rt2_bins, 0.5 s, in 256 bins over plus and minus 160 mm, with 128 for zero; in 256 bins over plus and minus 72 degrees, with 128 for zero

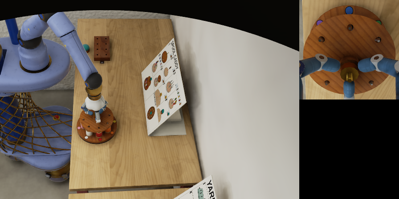R 378 -325 98, 1 0 -100, 95 -30 1, 31, tips 0 -24 132, 20 12 132, -21 12 132. Base. Camera 464 -1356 1512, 10 62 -78, 100 -6 7

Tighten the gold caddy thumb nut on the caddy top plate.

0 128 128 128 126 128 230 199 128 128 128 128 128 128 128 128 128 128 128 128
